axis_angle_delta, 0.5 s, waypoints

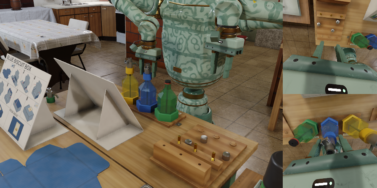R 384 32 194, 0 0 -100, 25 -97 0, 56. L 391 410 306, 1 -1 -100, 0 -100 1, 39. Base. Camera 1096 867 590, -57 -71 -42, -78 63 1

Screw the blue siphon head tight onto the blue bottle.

right position: 0.0 0.0 0.0; rotation: 0.00 -0.01 1.00 30.3
left position: 0.0 0.0 0.0
